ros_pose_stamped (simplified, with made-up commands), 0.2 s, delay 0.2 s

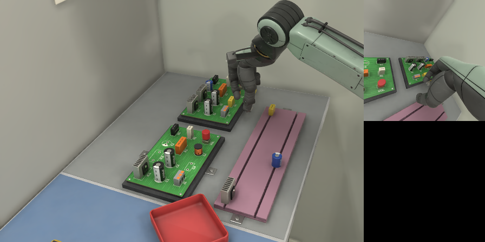R 517 -143 98, 1 1 -100, 71 -70 0, 23, tips 19 27 149, 20 86 150, 8 52 90, -14 48 80. Base. Camera 217 639 603, 43 -71 -56, -87 -48 -7
pose: {position: {x: 0.5172, y: -0.1427, z: 0.0977}, orientation: {x: -0.923, y: -0.385, z: -0.005, w: 0.004}}
gripper: {position: 0.0235}
thumb: {thumb_x: 0.0193, thumb_y: 0.0266, thumb_z: 0.1485}
index: {index_x: 0.0198, index_y: 0.0859, index_z: 0.1500}
middle: {middle_x: 0.0080, middle_y: 0.0524, middle_z: 0.0899}
ring: {ring_x: -0.0136, ring_y: 0.0484, ring_z: 0.0798}
base: {forward: 0.0000, left: 0.0000, turn_left: 0.000}

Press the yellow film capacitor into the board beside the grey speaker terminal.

pose: {position: {x: 0.4767, y: -0.2193, z: 0.0919}, orientation: {x: -0.996, y: -0.085, z: 0.000, w: 0.000}}
gripper: {position: 0.0226}
thumb: {thumb_x: 0.0195, thumb_y: 0.0267, thumb_z: 0.1486}
index: {index_x: 0.0195, index_y: 0.0862, index_z: 0.1500}
middle: {middle_x: 0.0079, middle_y: 0.0523, middle_z: 0.0891}
ring: {ring_x: -0.0136, ring_y: 0.0485, ring_z: 0.0791}
